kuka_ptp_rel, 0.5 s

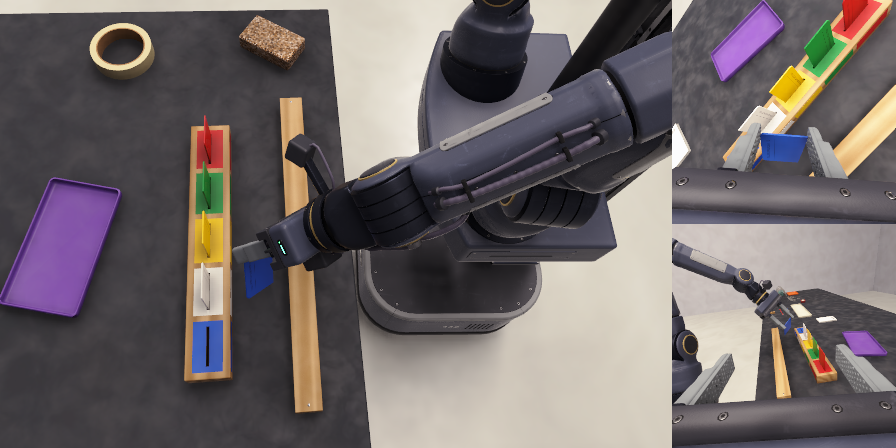R joints 29 19 14 97 59 88 63, 441 -152 226, 4 100 -7, 100 -4 -3, 110. L joints 84 -12 66 119 25 26 85, 460 293 121, 64 -9 -76, -64 -61 -47, 49. Torso joints 380. Camera 410 533 764, -7 -38 -92, -100 2 6

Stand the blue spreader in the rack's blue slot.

L: PTP_REL {A1 4.25, A2 16.30, A3 1.10, A4 -3.24, A5 4.09, A6 -17.86, A7 25.03}
L: GRIP(42.9)
